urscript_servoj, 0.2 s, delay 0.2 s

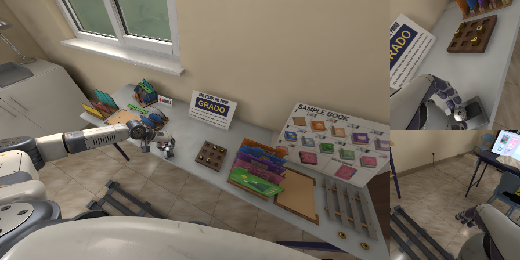R joints 13 133 -96 117 -105 44 10, -47 -681 955, 1 -38 -92, -100 -2 0, 96, tips 15 -12 123, 21 106 124, 4 106 125, -13 107 122, -28 104 102. L joints 51 62 -80 103 80 -36 -21, 483 231 804, -1 1 -100, -56 83 1, 28, tips 15 -25 124, 24 -69 125, 6 -69 125, -10 -40 66, -21 -40 59. Torso joints 719. Base. Head 10 50. Camera 126 13 1426, 63 11 -77, 17 -99 0
servoj([0.2291, 2.3218, -1.6808, 2.0507, -1.8395, 0.7705, 0.1735]) # right
rq_move(0) # right
set_thumb([0.015, -0.012, 0.123]) # right
set_index([0.021, 0.106, 0.124]) # right
set_middle([0.004, 0.106, 0.125]) # right
set_ring([-0.013, 0.107, 0.122]) # right
set_little([-0.028, 0.104, 0.102]) # right
servoj([0.8948, 1.0889, -1.3925, 1.8032, 1.3945, -0.6277, -0.3690]) # left
rq_move(179) # left
set_thumb([0.015, -0.025, 0.124]) # left
set_index([0.024, -0.069, 0.125]) # left
set_middle([0.006, -0.069, 0.125]) # left
set_ring([-0.010, -0.040, 0.066]) # left
set_little([-0.021, -0.040, 0.059]) # left
set_torso([0.719])
set_base([0.000, 0.000, 0.0000])
set_head([0.1663, 0.8744])

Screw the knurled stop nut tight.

servoj([0.2285, 2.3203, -1.6797, 2.0496, -1.8383, 0.7716, 0.1728]) # right
servoj([0.4704, 1.0119, -0.9493, 1.9891, 0.6011, -0.8883, 0.6152]) # left
rq_move(180) # left
set_index([0.024, -0.068, 0.125]) # left
set_ring([-0.010, -0.040, 0.065]) # left
set_little([-0.021, -0.040, 0.058]) # left
set_base([0.000, 0.000, -0.0002])
set_head([0.1637, 0.8746])
